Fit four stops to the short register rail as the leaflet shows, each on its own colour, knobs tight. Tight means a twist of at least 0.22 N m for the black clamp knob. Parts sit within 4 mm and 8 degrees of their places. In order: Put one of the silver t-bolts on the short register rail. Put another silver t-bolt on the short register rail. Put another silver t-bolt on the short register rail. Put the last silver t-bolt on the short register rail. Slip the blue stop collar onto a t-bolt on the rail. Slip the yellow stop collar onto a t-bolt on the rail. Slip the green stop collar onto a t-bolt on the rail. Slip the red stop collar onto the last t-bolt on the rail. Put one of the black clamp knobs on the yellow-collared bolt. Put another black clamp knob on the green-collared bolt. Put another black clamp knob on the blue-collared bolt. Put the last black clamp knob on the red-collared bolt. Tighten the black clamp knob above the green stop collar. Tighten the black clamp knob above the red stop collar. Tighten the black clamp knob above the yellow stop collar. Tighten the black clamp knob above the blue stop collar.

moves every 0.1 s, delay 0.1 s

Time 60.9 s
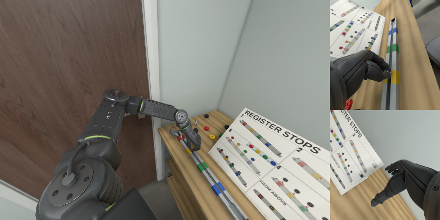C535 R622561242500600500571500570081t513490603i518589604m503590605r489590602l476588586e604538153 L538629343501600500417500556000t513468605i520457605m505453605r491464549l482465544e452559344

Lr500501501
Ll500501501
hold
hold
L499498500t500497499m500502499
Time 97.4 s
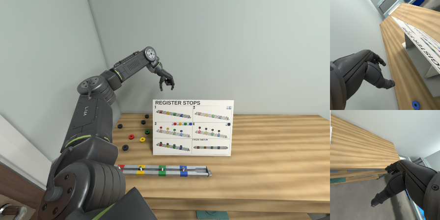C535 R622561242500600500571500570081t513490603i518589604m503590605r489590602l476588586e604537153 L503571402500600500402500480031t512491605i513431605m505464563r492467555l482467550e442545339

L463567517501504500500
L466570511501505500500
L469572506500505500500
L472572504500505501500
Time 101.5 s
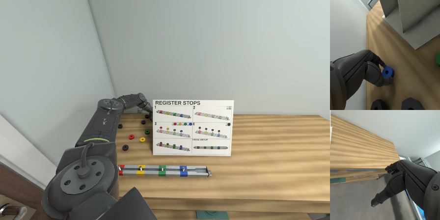C535 R622561242500600500571500570081t513490603i518589604m503590605r489590602l476588586e604537153 L483635409500600500401500490017t513482604i513441605m505464560r492467554l482467548e445568341

L503448499500497500500r500500498
L506433499500496500500m500500497r500500498l500500498
L512425498500496500500
L518423498500495500500m500500497r500500498l500500498
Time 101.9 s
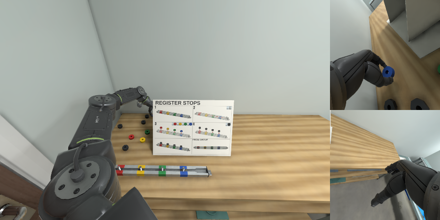C535 R622561242500600500571500570081t513490603i518589604m503590605r489590602l476588586e604537152 L484621409499600500401499488017t513482604i513442605m505464557r492467551l483467546e440562340

L523423498500495500500
L526424497500496500500
L528425494500497500500m500499499r500499498l500499499
L530427489
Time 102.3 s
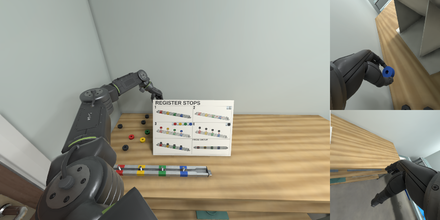C535 R622561243500600500571500570081t513490603i518589604m503590605r489590602l476588586e604537153 L492592409499600500402499482017t513482604i513442605m505464554r492467549l482467544e440553340

L532428483500500500500e517473503
L533432476500503500500e515469499
L534435469500505500500e513464497
L535443461500509499500e509462494
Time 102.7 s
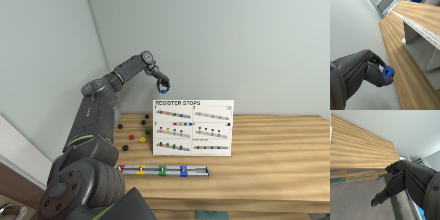C535 R622561242500600500571500570081t513490603i518589604m503590605r489590602l476588586e604537152 L502571404499600500402499482017t513482604i513442605m505463553r492466548l482466544e444546340

L535452453500512500500e505464491
L533465446500516500500e500471490
L530478440499519500500e497483493
L527491437499522500500e495493496
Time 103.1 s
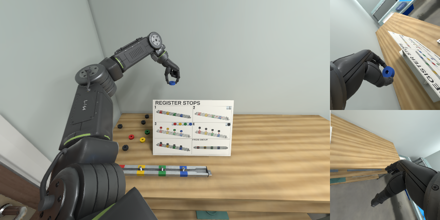C535 R622561242500600500571500570081t513490603i518589604m503590605r489590602l476588586e604537153 L515553388499600501400499497017t513482604i513442605m505463553r492466548l482466544e445533337

L524503436499524500500e494501498
L521514437499525499500e494506500
L518522438499526499500e494509501
L515530441499527499500
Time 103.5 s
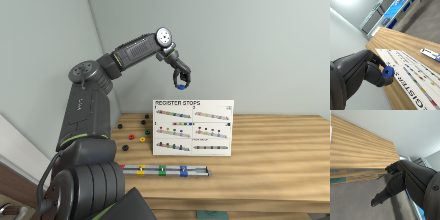C535 R622561242500600500571500570081t513490603i518589604m503590605r489590602l476588586e604537153 L523553369499600501402499520017t513482604i513442605m505463553r492466548l482466544e443533337

L512535443499527500500
L509541446499527500500
L507544448498526500500
L505548451498526499500e504512505
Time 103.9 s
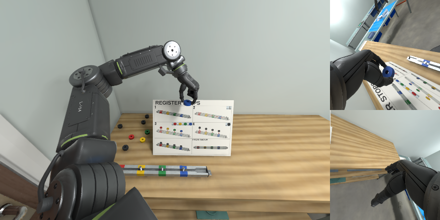C535 R622561243500600500571500570081t513490603i518589604m503590605r489590602l476588586e604537153 L527564350499600501413498549017t513482604i513442605m505463553r492466548l482466544e442537337

L504551454499526499500
L502554457499526499500
L500557461499526500500
L498559464499525500500e515514508
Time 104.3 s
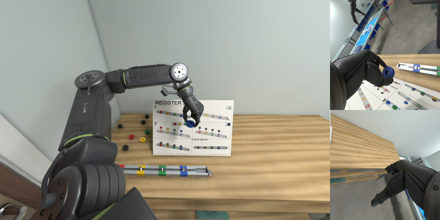C535 R622561243500600500571500570081t513490603i518589604m503590605r489590602l476588586e604537153 L529583333499600501434499575017t513482604i513442605m505463553r492466548l482466544e444542340

L497561467499525500500e517513508
L496560469499524499500e519513508
L495558472499523499500
L496549477500519499500
